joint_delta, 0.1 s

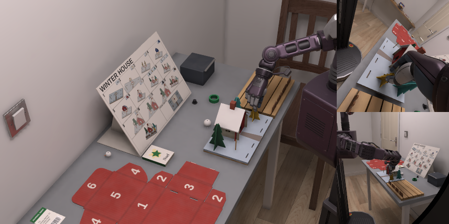R joints 84 47 -102 101 121 -55 -69, 421 -82 75, -1 5 -100, -31 95 5, 6, tips 13 26 105, 13 53 106, 5 36 62, -8 34 55, -18 33 50. Torso joints 637. Base. Camera -578 1000 1242, 64 -44 -63, -59 -80 -5

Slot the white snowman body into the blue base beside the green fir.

R527509515516510476523499t500500500i500500500m500500500r500500500l500500500
